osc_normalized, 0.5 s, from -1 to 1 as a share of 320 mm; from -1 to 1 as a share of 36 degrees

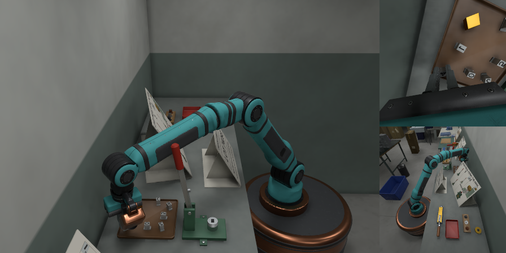R 799 560 37, 4 -6 -100, -87 -49 0, 16. Base. Camera 599 1356 795, -2 -89 -45, -100 3 -1

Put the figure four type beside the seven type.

[0.001, 0.001, 0.055, 0.000, 0.000, 0.000, 0.84, 0.000, 0.000, 0.000]
